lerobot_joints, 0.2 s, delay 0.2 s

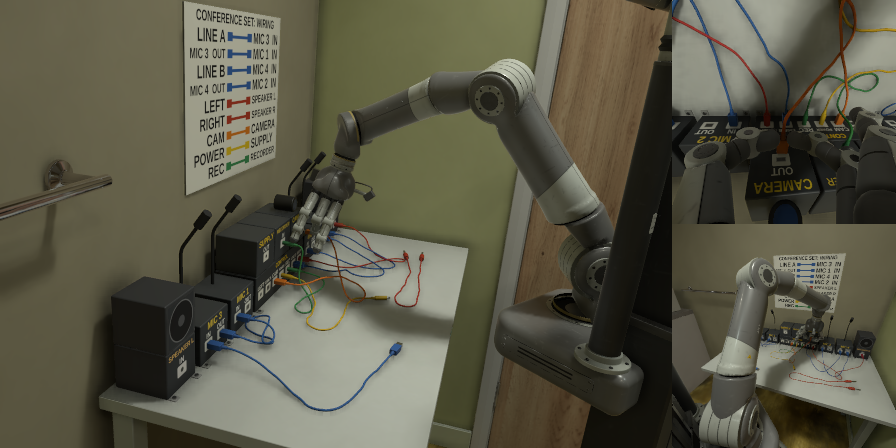R joints -46 31 -37 90 17 69 -149, 641 256 120, 12 24 -96, -61 79 12, 8, tips 0 -17 158, 30 94 177, 0 14 161, -30 95 176. Torso joints 563. Camera -430 1059 574, 74 -60 -30, -61 -79 7
{"j1.pos": -46.0, "j2.pos": 31.3, "j3.pos": -37.4, "j4.pos": 89.6, "j5.pos": 16.8, "j6.pos": 69.1, "j7.pos": -148.7, "grip.pos": 5, "thumb_x.pos": 0.0, "thumb_y.pos": -17.4, "thumb_z.pos": 158.5, "index_x.pos": 30.3, "index_y.pos": 94.3, "index_z.pos": 176.6, "middle_x.pos": 0.0, "middle_y.pos": 13.8, "middle_z.pos": 160.9, "ring_x.pos": -30.3, "ring_y.pos": 95.0, "ring_z.pos": 176.0, "t1.pos": 562.7}

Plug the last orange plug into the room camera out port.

{"j1.pos": -46.0, "j2.pos": 31.7, "j3.pos": -37.2, "j4.pos": 89.2, "j5.pos": 17.0, "j6.pos": 68.6, "j7.pos": -148.4, "grip.pos": 0, "thumb_x.pos": 0.0, "thumb_y.pos": -4.4, "thumb_z.pos": 150.4, "index_x.pos": 30.3, "index_y.pos": 93.7, "index_z.pos": 176.6, "middle_x.pos": 0.0, "middle_y.pos": -7.7, "middle_z.pos": 147.4, "ring_x.pos": -30.3, "ring_y.pos": 93.8, "ring_z.pos": 176.9, "t1.pos": 562.6}
